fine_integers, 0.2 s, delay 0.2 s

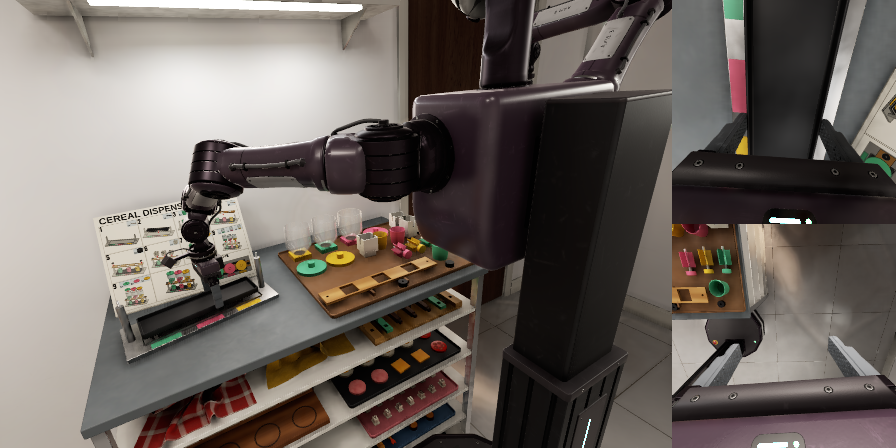R 362 -468 1210, 0 0 -100, 7 -100 0, 110. L 552 490 848, 1 -1 -100, 99 16 0, 89. Base. Camera -351 521 1355, 84 -40 -36, -46 -88 -8
36177,-46781,121002,-31396,-1075,-13,11000,55224,49023,84849,20272,23906,-11,8934,0,0,0

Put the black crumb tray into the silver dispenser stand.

36127,-46822,121043,-31386,-1064,-15,11000,55291,48946,84441,20261,23906,35,8200,1,-3,-2
